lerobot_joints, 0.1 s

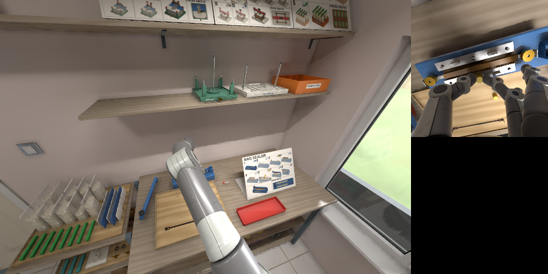R joints -20 61 -32 66 10 71 75, 753 24 96, -1 -3 -100, -31 -95 3, 12, tips 0 -19 175, 30 97 176, 0 16 177, -30 94 176. Torso joints 795. Base. Camera 26 131 886, 81 -25 -53, -29 -96 0
{"j1.pos": -19.6, "j2.pos": 61.3, "j3.pos": -31.9, "j4.pos": 66.5, "j5.pos": 10.4, "j6.pos": 71.2, "j7.pos": 75.5, "grip.pos": 8, "thumb_x.pos": 0.0, "thumb_y.pos": -18.6, "thumb_z.pos": 175.2, "index_x.pos": 30.3, "index_y.pos": 96.9, "index_z.pos": 175.8, "middle_x.pos": 0.0, "middle_y.pos": 16.3, "middle_z.pos": 177.4, "ring_x.pos": -30.3, "ring_y.pos": 94.4, "ring_z.pos": 176.1, "t1.pos": 794.8, "forward.pos": 0.0, "left.pos": 0.0, "turn_left.pos": 0.0}

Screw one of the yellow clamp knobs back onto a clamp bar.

{"j1.pos": -19.5, "j2.pos": 61.8, "j3.pos": -31.7, "j4.pos": 66.3, "j5.pos": 10.7, "j6.pos": 70.7, "j7.pos": 75.6, "grip.pos": 0, "thumb_x.pos": 0.0, "thumb_y.pos": -5.0, "thumb_z.pos": 169.3, "index_x.pos": 30.3, "index_y.pos": 97.3, "index_z.pos": 175.7, "middle_x.pos": 0.0, "middle_y.pos": -5.4, "middle_z.pos": 167.9, "ring_x.pos": -30.3, "ring_y.pos": 95.0, "ring_z.pos": 176.1, "t1.pos": 794.8, "forward.pos": 0.0, "left.pos": 0.0, "turn_left.pos": 0.0}
